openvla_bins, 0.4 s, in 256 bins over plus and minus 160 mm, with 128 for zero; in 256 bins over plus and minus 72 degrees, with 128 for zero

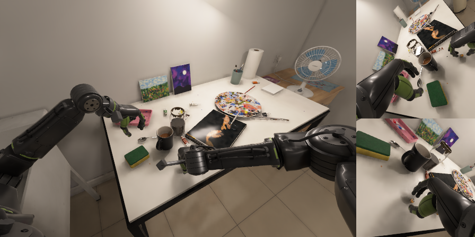R 23 204 623, 0 76 65, -14 -64 75, 28, tips 15 25 124, 24 68 125, 6 68 125, -10 40 66, -22 39 59. L -173 46 588, 0 76 65, -63 51 -59, 38, tips 15 -20 124, 24 -73 125, 6 -74 126, -10 -40 66, -21 -39 59. Camera 589, 0 -76 -65

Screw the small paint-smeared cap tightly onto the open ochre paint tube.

129 131 132 128 128 128 75 128 128 128 128 128 128 128 128 128 128 128 128 128 128 128 128 128 128 128 128 128 101 128 128 128 128 128 128 128 128 128 128 128 128 128 128 128
